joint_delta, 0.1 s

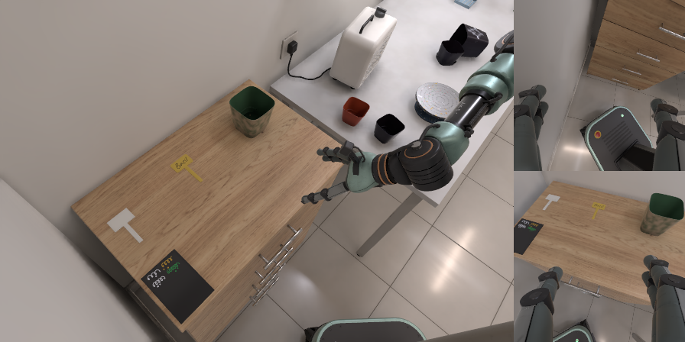R joints -44 61 142 -4 -72 169, 357 -392 1065, 60 -32 -73, -42 -91 6, 105, tips 0 -58 152, 12 65 151, -12 65 151. L joints -36 17 107 57 -45 40, 303 193 869, 44 -52 -73, -57 -79 22, 126, tips 0 75 145, 12 -74 147, -12 -74 147. Torso joints 891. Camera 552 -9 1717, -8 -52 -85, -100 4 6

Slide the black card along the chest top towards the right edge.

R500500500500500500395t500590484i500447505m500447505
